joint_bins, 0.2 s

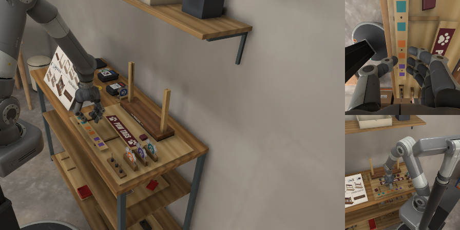R joints -11 22 -16 129 0 36 8, 464 -27 110, -1 -2 -100, 88 -47 0, 23, tips 0 -24 176, 30 22 178, 0 22 178, -30 22 178. Torso joints 826. Base. Camera -377 -841 937, 75 33 -57, 47 -88 10

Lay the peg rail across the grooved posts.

133 128 132 130 131 124 117 39 128 128 128 128 128 128 128 128 128 128 128 128 128 128 128 128
